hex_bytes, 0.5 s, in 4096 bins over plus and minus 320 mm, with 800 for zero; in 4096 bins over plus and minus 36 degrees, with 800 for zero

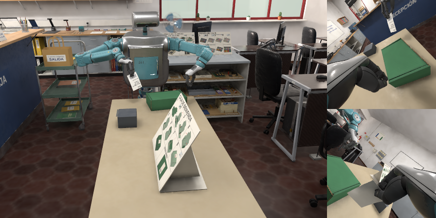R -217 498 1789, 28 87 -41, 49 -50 -71, 0, tips 16 35 123, 21 44 124, 4 45 124. L 177 556 1745, -3 99 10, 87 -2 49, 0, tips 13 -41 123, 22 -50 125, 4 -49 125. Base. Camera 715, 0 39 92, 100 0 0

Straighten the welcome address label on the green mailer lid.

8FD8B68697336B78DBFFF800800800800800800800800800800800800800800800FE7800800800800800800800800800800800800
